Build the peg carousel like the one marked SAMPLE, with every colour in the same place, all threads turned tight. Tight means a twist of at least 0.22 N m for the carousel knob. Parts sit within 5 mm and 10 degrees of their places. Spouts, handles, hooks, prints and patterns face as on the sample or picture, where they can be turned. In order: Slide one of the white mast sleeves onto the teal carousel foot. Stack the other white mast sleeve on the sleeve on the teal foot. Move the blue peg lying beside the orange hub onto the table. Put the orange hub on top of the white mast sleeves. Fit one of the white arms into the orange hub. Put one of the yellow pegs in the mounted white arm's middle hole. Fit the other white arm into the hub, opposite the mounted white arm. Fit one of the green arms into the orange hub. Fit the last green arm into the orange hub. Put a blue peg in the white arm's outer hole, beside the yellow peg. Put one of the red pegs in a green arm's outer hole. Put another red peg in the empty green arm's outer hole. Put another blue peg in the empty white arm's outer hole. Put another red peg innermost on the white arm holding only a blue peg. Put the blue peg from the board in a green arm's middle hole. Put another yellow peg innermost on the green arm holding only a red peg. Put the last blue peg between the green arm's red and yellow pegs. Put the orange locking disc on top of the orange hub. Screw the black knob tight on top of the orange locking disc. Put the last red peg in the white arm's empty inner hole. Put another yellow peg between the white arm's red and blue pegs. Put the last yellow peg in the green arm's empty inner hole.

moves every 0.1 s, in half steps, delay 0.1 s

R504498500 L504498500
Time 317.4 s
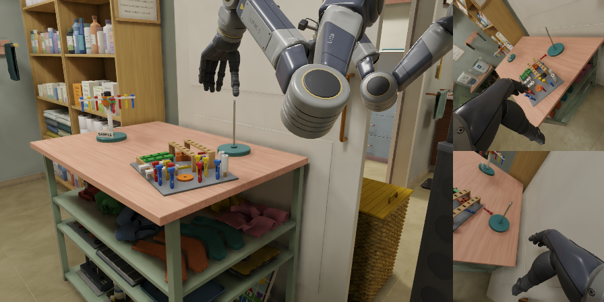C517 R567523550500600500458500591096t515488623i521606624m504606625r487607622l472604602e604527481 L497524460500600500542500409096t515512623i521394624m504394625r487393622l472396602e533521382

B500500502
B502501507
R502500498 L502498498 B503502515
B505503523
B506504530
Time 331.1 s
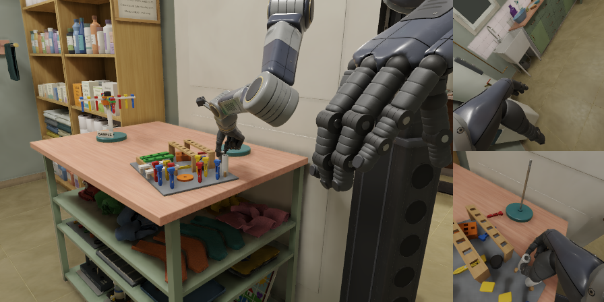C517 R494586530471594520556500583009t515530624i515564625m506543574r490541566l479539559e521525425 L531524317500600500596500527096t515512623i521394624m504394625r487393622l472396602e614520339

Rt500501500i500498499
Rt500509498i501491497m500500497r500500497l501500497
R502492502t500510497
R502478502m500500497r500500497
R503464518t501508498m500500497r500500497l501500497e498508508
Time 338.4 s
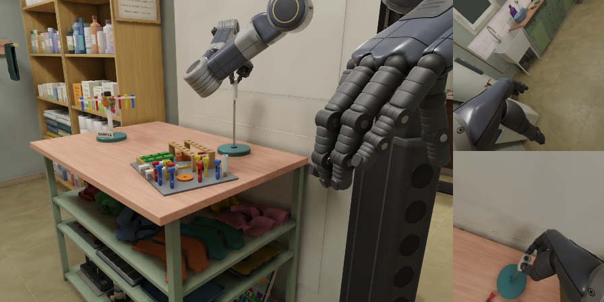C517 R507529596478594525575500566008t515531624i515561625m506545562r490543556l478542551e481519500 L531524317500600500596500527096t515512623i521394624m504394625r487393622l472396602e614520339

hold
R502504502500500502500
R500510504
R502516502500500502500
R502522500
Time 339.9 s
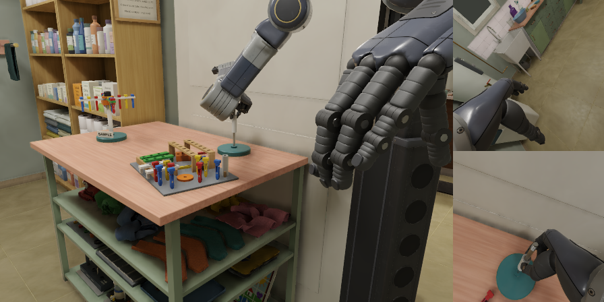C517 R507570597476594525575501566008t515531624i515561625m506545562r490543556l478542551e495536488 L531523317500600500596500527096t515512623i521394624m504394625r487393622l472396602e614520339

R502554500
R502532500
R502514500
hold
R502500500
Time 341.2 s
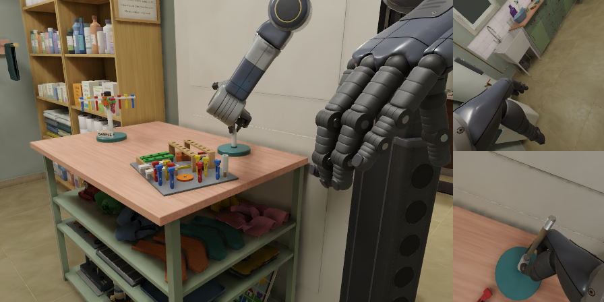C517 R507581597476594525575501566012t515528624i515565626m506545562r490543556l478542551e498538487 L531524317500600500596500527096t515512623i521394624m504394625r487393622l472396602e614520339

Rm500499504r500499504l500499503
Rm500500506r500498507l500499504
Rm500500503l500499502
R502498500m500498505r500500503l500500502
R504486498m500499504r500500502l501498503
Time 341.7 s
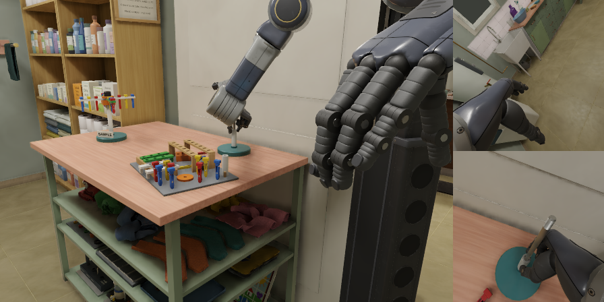C517 R507581597476594526575501566017t515525624i515569626m506544569r490540563l478540555e498538487 L531524317500600500596500527096t515512623i521394624m504394625r487393622l472396602e614520339

R506470494r500500502
R508446494m500501502r500500502l501499503
R506426496m500501502
R504414498
R504410500
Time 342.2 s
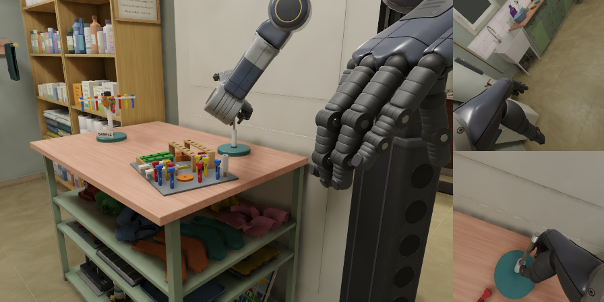C517 R508567595476594526575501566017t515524624i516569626m506543574r490541566l479539559e494535488 L531524317500600500596500527096t515512623i521394624m504394625r487393622l472396602e614520339

R502408500e463466521
R502408496500502500500e463464521
R499412482502504500500e468468509
R497418464502508502500
R492438438502514502500
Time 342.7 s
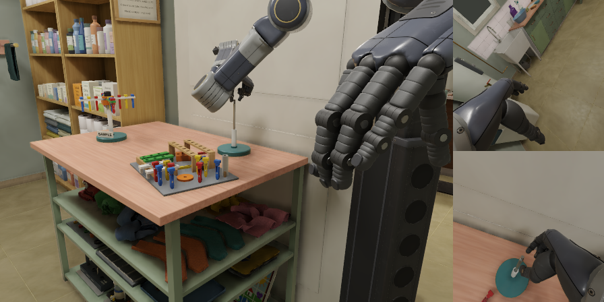C517 R508542593477593527576500565017t515524624i516569626m506544574r490541566l479539560e485527491 L531523317500600500596500527096t515512623i521394624m504394625r487393622l472396602e614520339

R491460416502518502500
R489480404504520502500
R489498398504522502500
R487514398504522502500
R489526400502522502500
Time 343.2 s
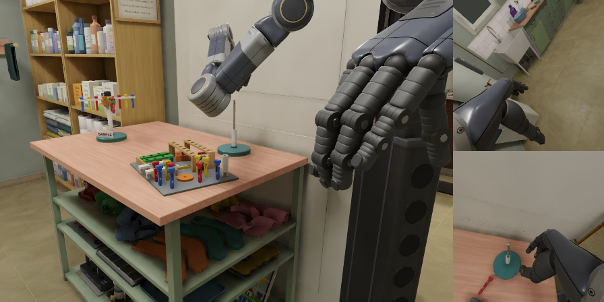C517 R504535568480592535587500550017t515524624i516569626m506544574r490541566l479539560e491533469 L531524317500600500596500527096t515512623i521394624m504394625r487393622l472396602e614520339

R489540406502520502500
R489552414502520502500e584532429
R491564422502518502500e588526441
R492574428502516502500e591522453
R492578432502516500500e583516461
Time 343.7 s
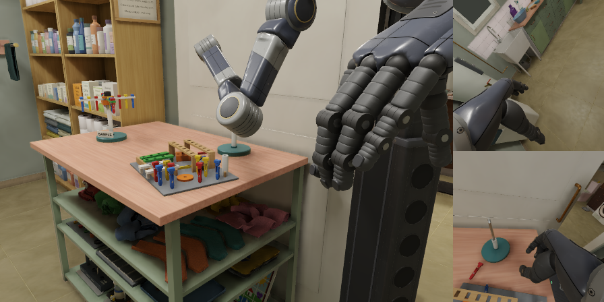C517 R501548544485590541594500533017t515524624i516569626m506544574r490541566l479539560e514541451 L531524317500600500596500527096t515512623i521394624m504394625r487393622l472396602e614520339

R492580434502516500500e569504464
R492580434502516500500e553494460
R492578434500514500500
R492574438500514502500
R494566446500512502500
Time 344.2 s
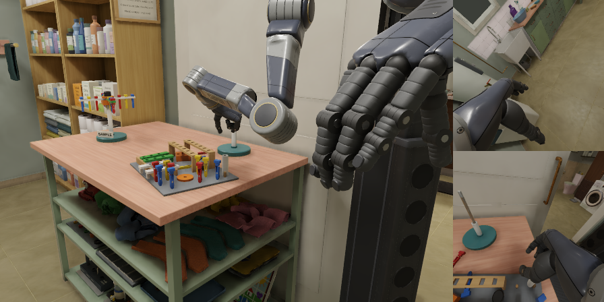C517 R498569526491588546598500520017t515524624i516569626m506544574r490541566l479539560e528540440 L531524317500600500596500527096t515512623i521394624m504394625r487393622l472396602e614520339

R497552468500508500500
R500536488
R500518498
hold
hold
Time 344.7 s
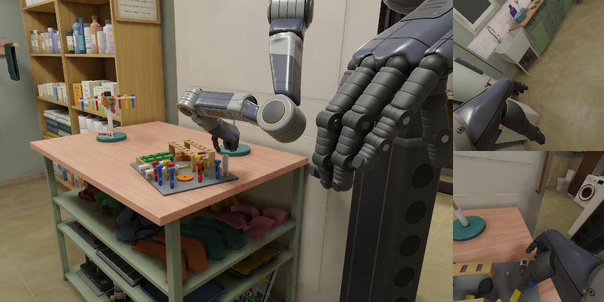C517 R497580519493588547599500515017t515524624i516569626m506544574r490541566l479539560e530538438 L531524317500600500596500527096t515512623i521394624m504394625r487393622l472396602e614520339

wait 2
R502500504
hold
R500500506
R500500504
hold
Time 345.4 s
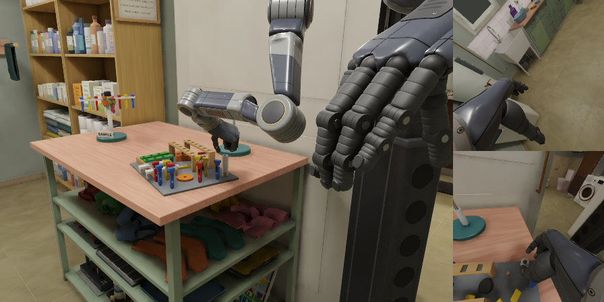C517 R497580520493588547599500515017t515524624i516569626m506544574r490541566l479539560e529539439 L531524317500600500596500527096t515512623i521394624m504394625r487393622l472396602e614520339

hold
R502512502
R504524502
R504530502
R502528502
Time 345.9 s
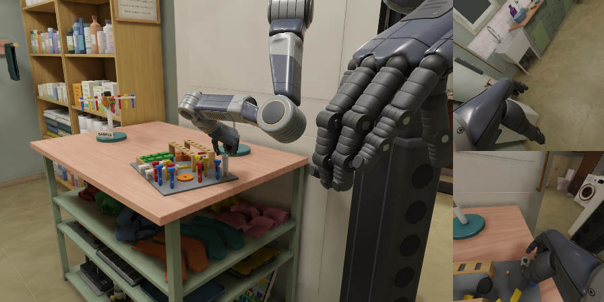C517 R497584519493588547599500515017t515524624i516569626m506544574r490541566l479539560e530539439 L531524317500600500596500527096t515512623i521394624m504394625r487393622l472396602e614520339

R502516502
hold
hold
R500500500t500504500i499495500
Rt500505500i500494500
Rt500505500i500494500
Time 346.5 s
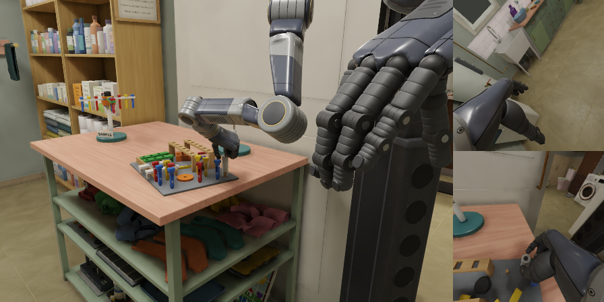C517 R497586519493588547599500515014t515526624i515567626m506544574r490541566l479539560e530539439 L531524317500600500596500527096t515512623i521394624m504394625r487393622l472396602e614520339

Rt500504500i500495500
Rt500504500
Rt500501500i500496499
Rt500505498i501492497m500500499r500500499l500500499
Rt501508498i502490497m500500497r500500497l501500497
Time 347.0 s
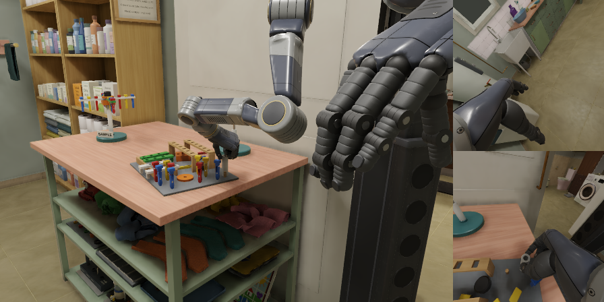C517 R497586519493588547599500515008t515530625i515562626m506544574r490541566l479539560e530539439 L531524317500600500596500527096t515512623i521394624m504394625r487393622l472396602e614520339

R502498504t501509497
R502488504t501510498m500500497r500500497l501500497
R502474508m500500497r500500497l500500497
R503460528500504500500m500500497
R508450554500506500500m500500497r500500497l500501498
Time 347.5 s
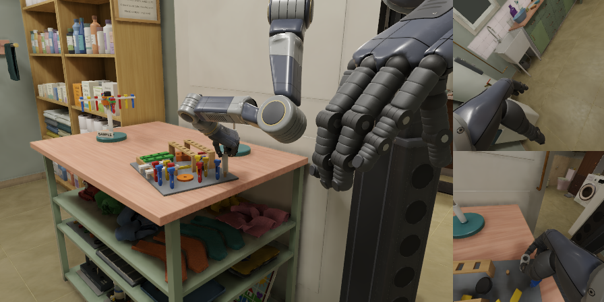C517 R497582520493588546599500515007t515530624i516561626m507544569r490540561l479539555e528539440 L531524317500600500596500527096t515512623i521394624m504394625r487393622l472396602e614520339

R508444574500506500500
R509440582500508500500m500500497r500501497l500501498
R511440582500508500500
R511440582500508500500m500500497
R511440582500508502500r499501498l500501499
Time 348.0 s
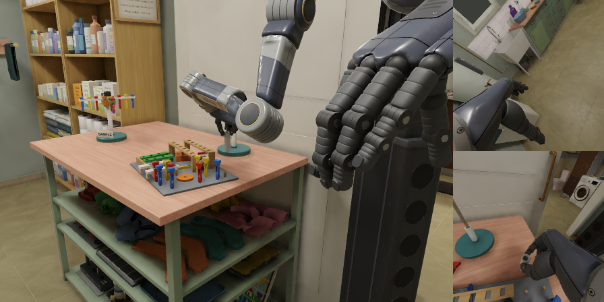C517 R500566540497589546600500507007t515530625i516561626m507544565r490541558l479540552e512541452 L531524317500600500596500527096t515512623i521394624m504394625r487393622l472396602e614520339

R511438582502508502500
R511438582502508500500m500501499r500501499l500501499
R511440582502508500500
R511440582502506500500e426456566
R513438582502508500500
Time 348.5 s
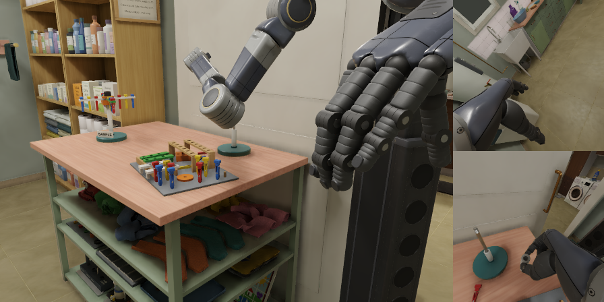C517 R502551560500589546600500500008t515530625i516561626m507545563r490542556l478541551e493534466 L531524317500600500596500527096t515512623i521394624m504394625r487393622l472396602e614520339

R511438580502508500500
R511438580502508500500
R513438582502508500500
R513440580502506500500
R510452574502506500500
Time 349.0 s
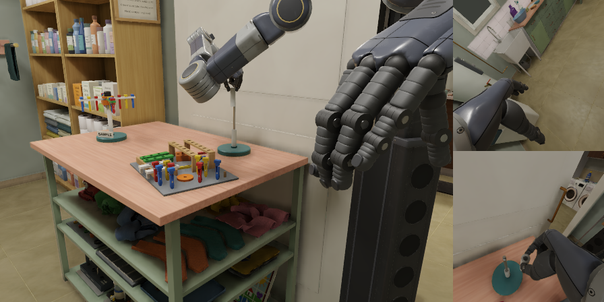C517 R505532585504589546600500492008t515530625i516561626m507545563r490542556l478541551e478517493 L531524317500600500596500527096t515512623i521394624m504394625r487393622l472396602e614521340

R508468566500506500500
R505494542
R503516516502502502500e500498506
R502516500
R502506498
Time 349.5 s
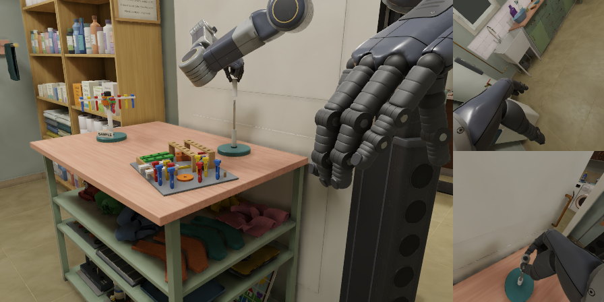C517 R507529597505589546599500488008t515530625i516561626m507545563r490542556l478541551e477512502 L531523317500600500596500527096t515512623i521394624m504394625r487393622l472396602e614521339

hold
Rt502509497r499501500
hold
hold
R502498498
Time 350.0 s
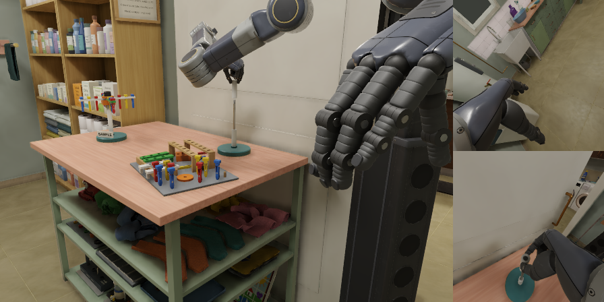C517 R507529596505588547599500488008t516531624i516561626m507545563r490543556l478541551e477512502 L531523317500600500596500527096t515512623i521394624m504394625r487393622l472396602e614520339

R502498496
hold
hold
hold
R504502500498500498500
R504506500496500496500
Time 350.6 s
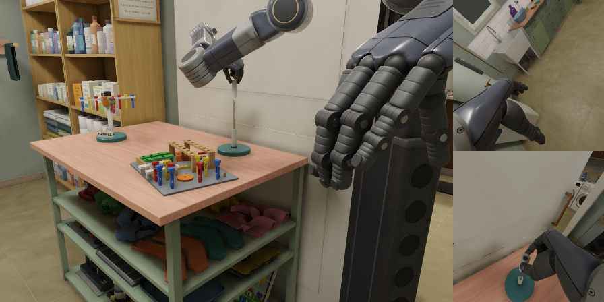C517 R506529596505588546599500488007t516531624i516561626m507545563r489543556l478541551e477512502 L531524317500600500596500527096t515512623i521394624m504394625r487393622l472396602e614520339

R504510500
R504512500
R502520500
R502532500
R502552500
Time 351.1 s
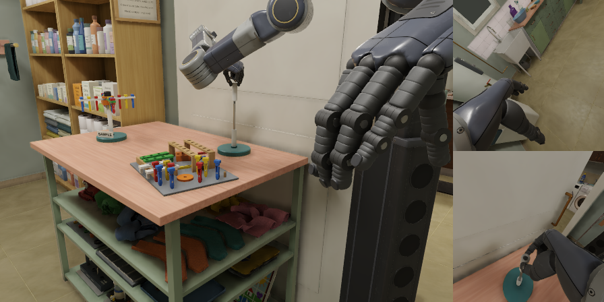C517 R507534596507589545599498488007t516531624i516561626m507545563r489543556l478541551e479515501 L531524317500600500596500527096t515512623i521394624m504394625r487393622l472396602e614520339

R502570498
R502578500
R502578500e516526487
R502574500e514520490
R502564500
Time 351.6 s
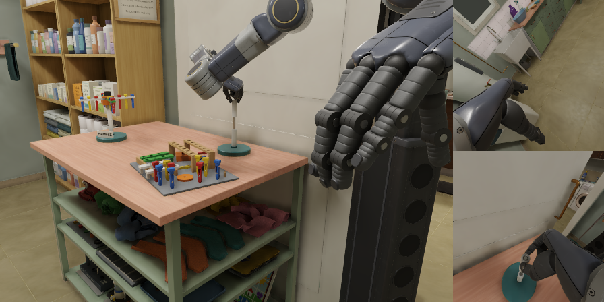C517 R507553596507589545599498488008t516531624i516561626m507545563r489543556l478541551e483522499 L531523317500600500596500527096t515512623i521394624m504394625r487393622l472396602e614520339

R504546500500500500500
R504528500
R502514500
hold
hold
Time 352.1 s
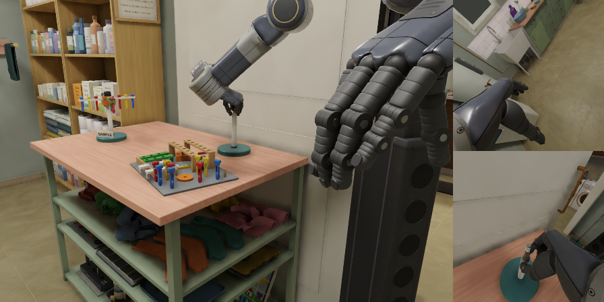C517 R507563596507589545599498488007t516531624i516561626m507545563r489543556l478541551e485525498 L531524317500600500596500527096t515512623i521394624m504394625r487393622l472396602e614520339

Re490488496
Rt500508498e474470495
R502498500e464458493
Re462450495
Re466448499
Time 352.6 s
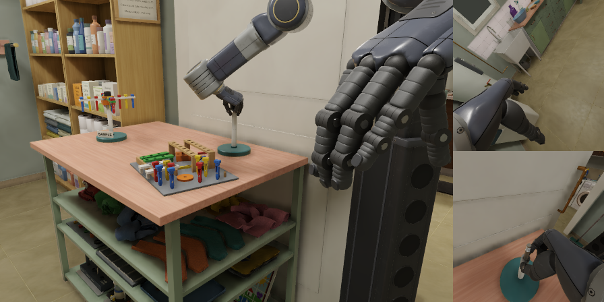C517 R507563596507589545599498488008t516530624i516561626m507545563r489543556l478541551e478516497 L531524317500600500596500527096t515512623i521394624m504394625r487393622l472396602e614521339

Re470446503
Re472444505
Re476444509
R504500500e480444513
Re484448515
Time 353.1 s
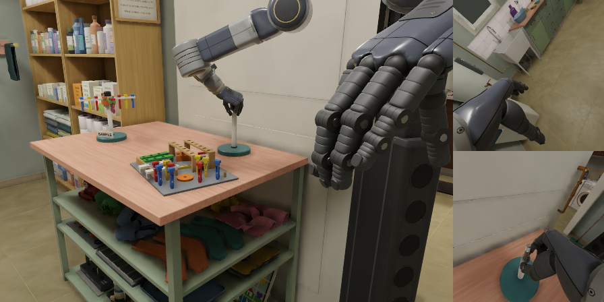C517 R507563596507589545599498488008t516530624i516561626m507545563r489543556l478541551e471501499 L531523317500600500596500527096t515512623i521394624m504394625r487393622l472396602e614520340

R502500500
hold
hold
Rt500506499i501495499
Rt500501500i500499500
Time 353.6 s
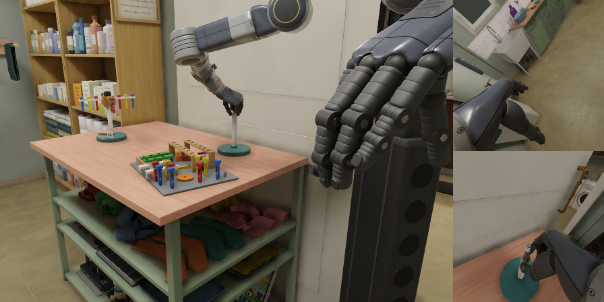C517 R507563596507589545599498488008t516530624i516561626m507545563r489543556l478541551e470498500 L531523317500600500596500527096t515512623i521394624m504394625r487393622l472396602e614521339

Rt500499500i500501500
Rt500498500i500502500
R502500500t500497500i500503500
Rt500495500i500506500m500500501r500500501l500500501
Rt499497500i499505500m500498504r500498503l500499504
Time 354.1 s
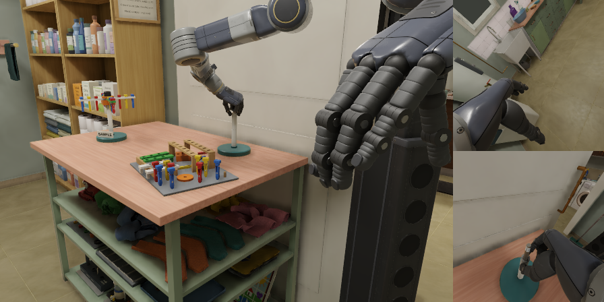C517 R507563596507589545599498488014t516526624i516565626m507545563r489543556l478542551e470498500 L531523317500600500596500527096t515512623i521394624m504394625r487393622l472396602e614521339

Rt499499500m500498507r500499503l500499503
Rm500499507r500498506l501498505
Rm500500505l501500503
R502496498m499501503r500500503l500501503
R502486494i500500499m499500502r500500502l500500502e494484492
